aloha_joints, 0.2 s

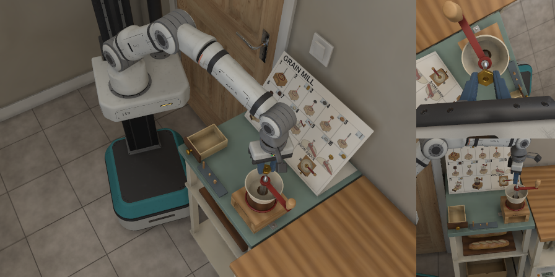R joints -28 44 60 0 76 -149, 652 314 240, -1 -1 -100, -6 -100 1, 26. Torso joints 545. Base. Camera 1183 -17 1224, -56 17 -81, 28 96 0
[-0.488, 0.763, 1.055, -0.001, 1.333, -2.592, 0.24, 0.545, 0.000, 0.000, 0.000]

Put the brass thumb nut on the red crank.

[-0.484, 0.778, 1.032, -0.001, 1.340, -2.596, 0.00, 0.545, 0.000, 0.000, 0.000]
